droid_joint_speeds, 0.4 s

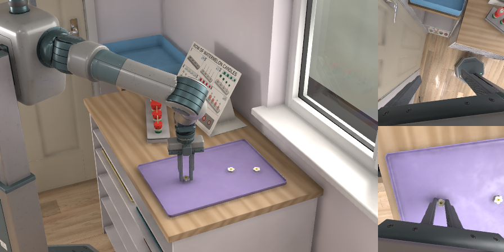R joints 72 78 -119 119 -120 53 1, 364 -462 22, 0 1 -100, 78 -62 0, 26. L joints 23 100 -7 117 106 -100 26, 384 545 435, 0 0 -100, 0 -100 0, 128. Torso joints 882. Base. Camera -868 -1659 1238, 63 60 -50, 69 -73 -1

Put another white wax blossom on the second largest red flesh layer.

[0.12, -0.29, 0.15, 0.13, 0.11, 0.31, 0.31, 0.86, -0.01, -0.01, 0.01, 0.00, -0.01, 0.00, 0.00, 0.00, 0.003, 0.000, 0.000, 0.000]
